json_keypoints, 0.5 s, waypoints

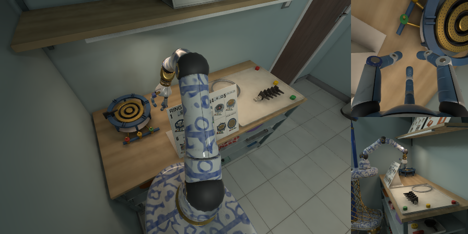R 580 -75 941, -6 30 -95, 100 2 -5, 37, tips 0 -26 147, 23 13 146, -23 14 147. Base. Camera 7 117 1600, 55 -28 -79, -46 -89 0
{"arm": {"points": [586.5, -110.9, 1055.0, 551.2, -75.1, 942.3, 608.4, -74.1, 939.3], "thumb": [0.0, -26.4, 146.9], "index": [23.2, 12.9, 146.4], "middle": [-23.2, 13.6, 146.7]}, "base": [0.0, 0.0, 0.000]}

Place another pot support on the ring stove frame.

{"arm": {"points": [583.6, -118.2, 1054.1, 548.5, -83.7, 941.1, 604.8, -82.6, 938.0], "thumb": [0.0, -26.1, 146.9], "index": [23.1, 13.7, 147.3], "middle": [-23.3, 13.7, 146.7]}, "base": [0.0, -1.0, 0.000]}
